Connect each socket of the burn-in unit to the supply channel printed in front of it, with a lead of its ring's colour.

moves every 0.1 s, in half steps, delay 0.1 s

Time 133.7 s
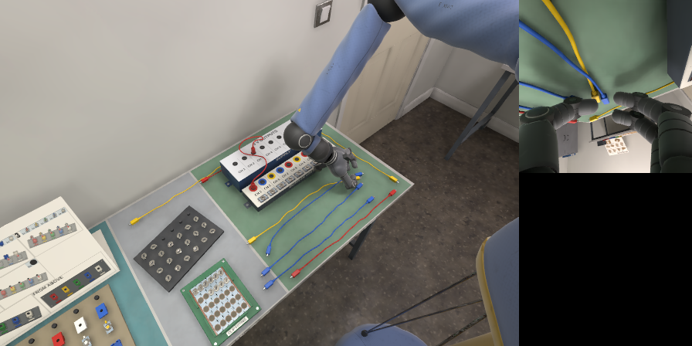C552 R583724419564574519499476597021t500477659i515521660m485521660e583579445

hold
hold
hold
hold
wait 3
R502498498
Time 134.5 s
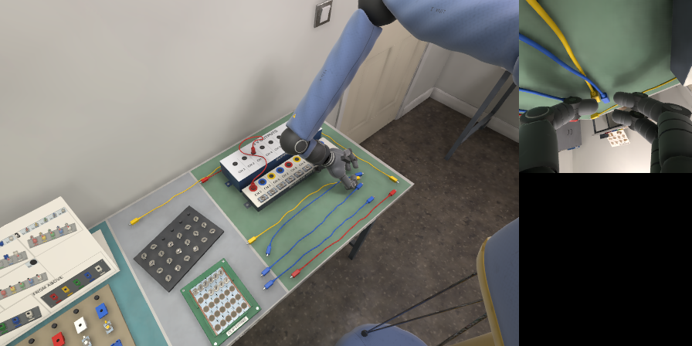C552 R584725419568571519500474596021t500477659i515521660m485521660e578580443

R506500498
R510502498
R512502500
R500496498
hold
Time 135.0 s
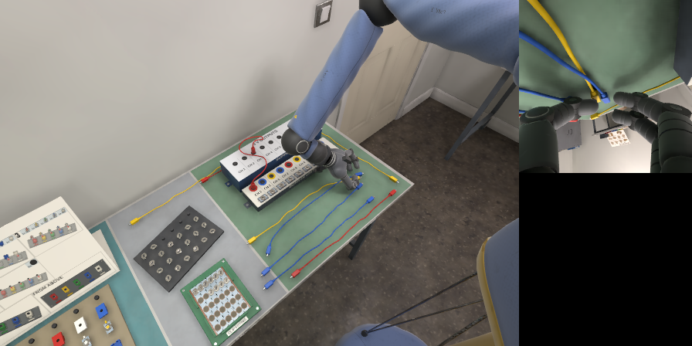C552 R585725419568571519500474596021t500478658i515521660m485521660e579580443

hold
hold
hold
hold
R496486502500508506500t500499500i500502500m500501500
R490476504500520514500
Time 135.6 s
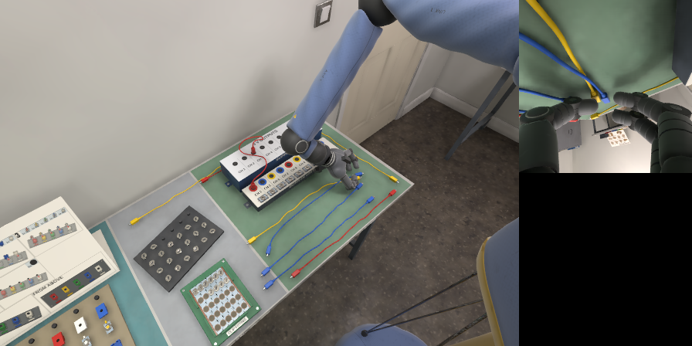C552 R584725419568571519501474596021t500477659i515521660m485521660e578580443

R490478506501532520500
R492486506499540524500
R490490506499540524500
R490494504499536520500
R490500502498526514500
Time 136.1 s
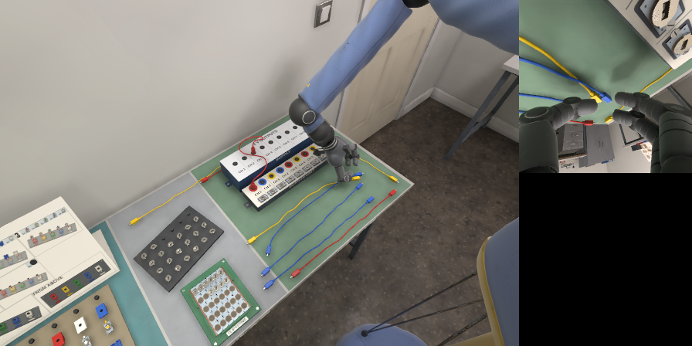C552 R581722421556583499536477591024t500477659i515523661m485522660e599572450

R490502504498516508500
R494502502498508504500
hold
hold
hold
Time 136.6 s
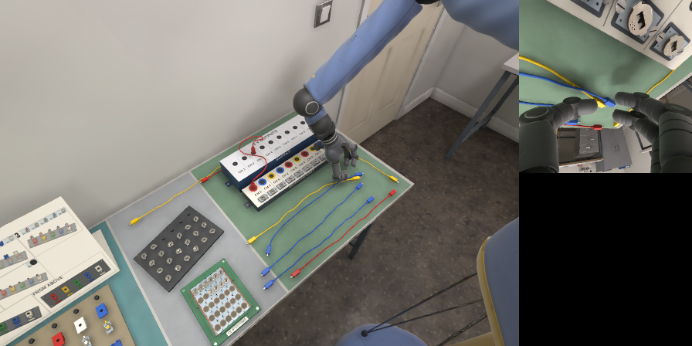C552 R579723422551586492547481586024t500477659i515523661m485522660e607571451

hold
R512500496500496494500
R520506495500492486500
R520508495497490480500
R520508495497490480500
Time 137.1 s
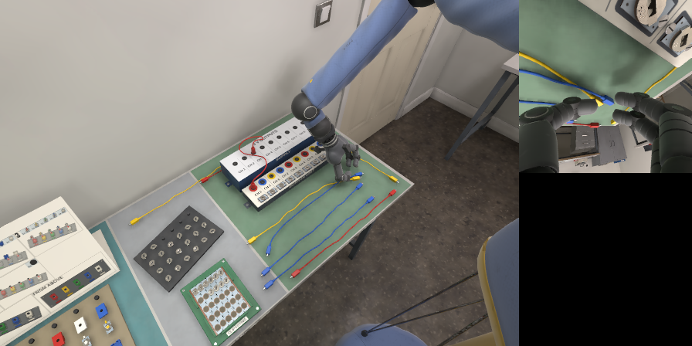C552 R582724421557582493542478588024t500477659i515523661m485522660e603572450

R518508493500492486500e456516489
R516504494500496492500e472508493
R510500496
R504498498
hold
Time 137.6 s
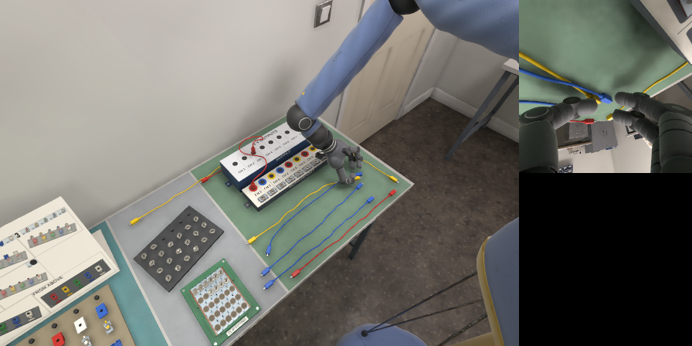C552 R585725421564576495536476590024t500477659i515523661m485522660e594576448

hold
hold
R504500496
R508502496500498502500
R502496498500500500500t500499500
hold
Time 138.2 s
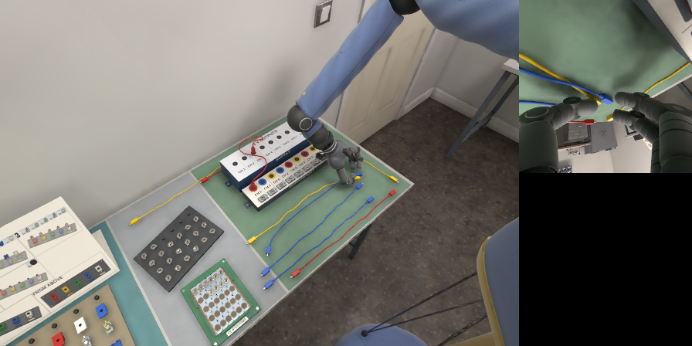C552 R586726421564577495535476591023t500477658i515523661m485522660e595576448

hold
hold
hold
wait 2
R504498498502498502500
R508500496
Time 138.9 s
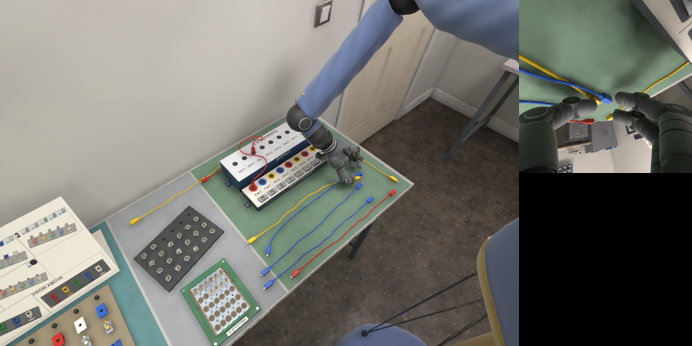C552 R585726421564577495535476590024t500476659i515523661m485522660e594576448

R510502496
R500496498
R498496500
hold
hold
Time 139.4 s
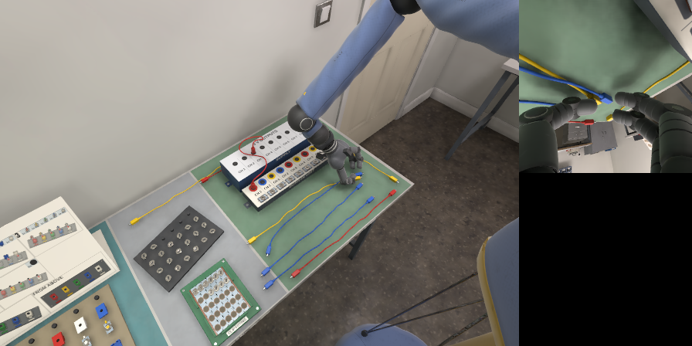C552 R586726421564577496535476590024t500476658i515523661m485522660e595576448

hold
hold
R488482500500500506500
R474470503500500510500
R472478505500500512500
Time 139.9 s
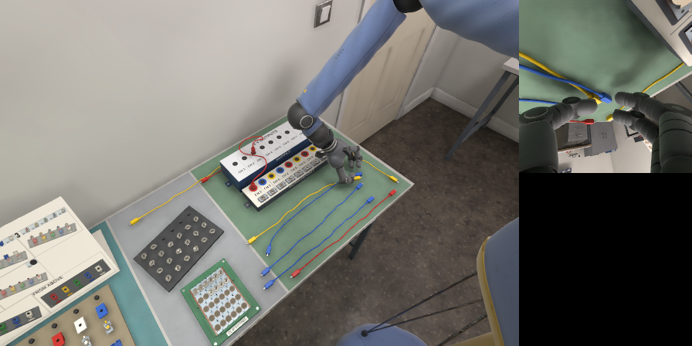C552 R583724421561579496536477590024t500476658i515523661m485522660e596575449

R476494503500500510500
R484498500
hold
hold
hold
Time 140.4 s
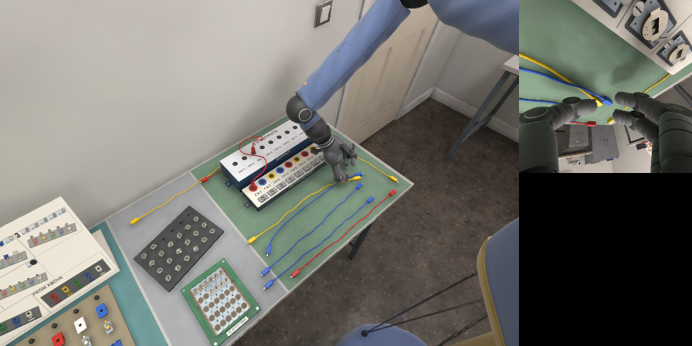C552 R579722422557582496537479590024t500476658i515523661m485522660e599572450

R504498498
R506500498
R510500496500502500500
R512502496
R512502496
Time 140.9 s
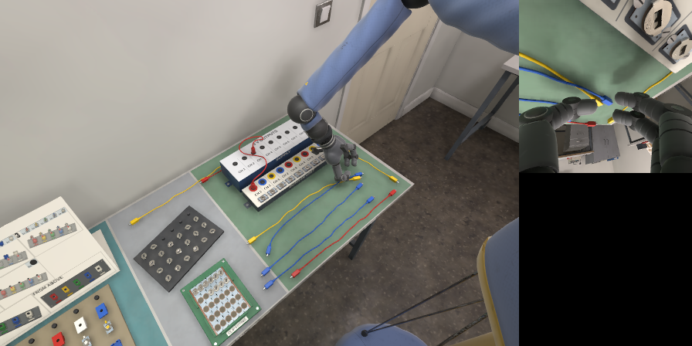C552 R580723422557582496538479590024t500476658i515523661m485522660e600573450

R512502496500502500500
R512502496
R512502498
R510502498500502500500
R510502496
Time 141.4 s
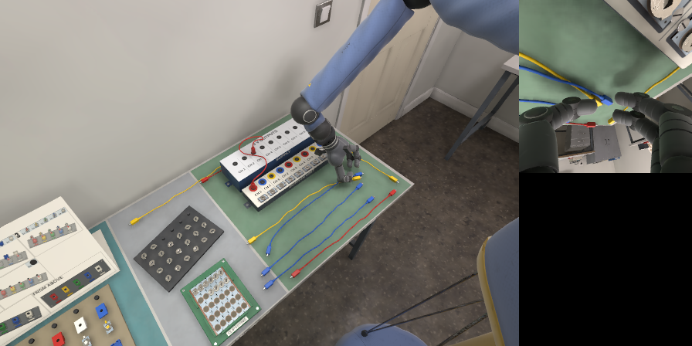C552 R583724421557582495539479590024t500476658i515523661m485522660e601573450

R510502496
R510502496
R510502496
R510502496
R510504496
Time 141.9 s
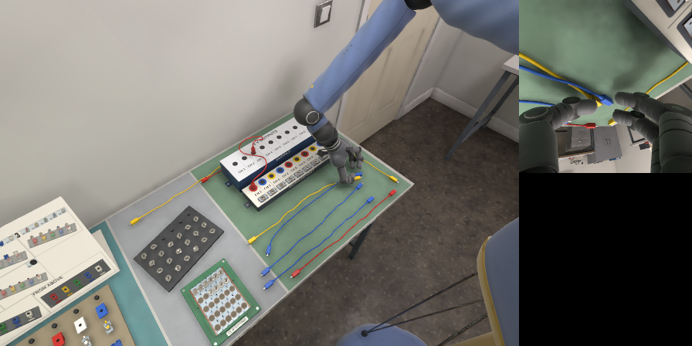C552 R585726421557582494539479590024t500476658i515523661m485522660e602574450

R508504496
R500496498
hold
hold
hold
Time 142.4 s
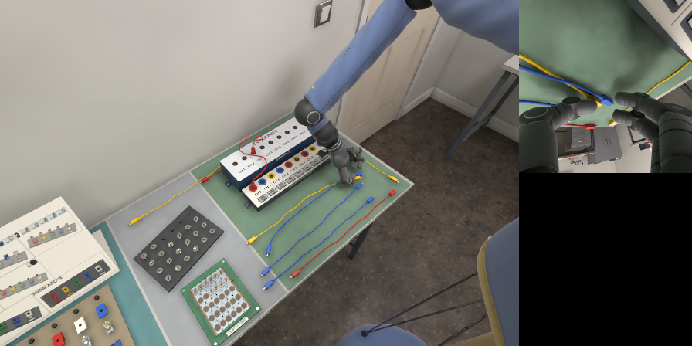C552 R586726421557582494539479590024t500476658i515523661m485522660e603574450

hold
hold
R502486498500500510500t500495501i500504500m500505500
R502476500499500522500i500505500m500506500
R506478500499500534500t500495500
R506486500497500542500
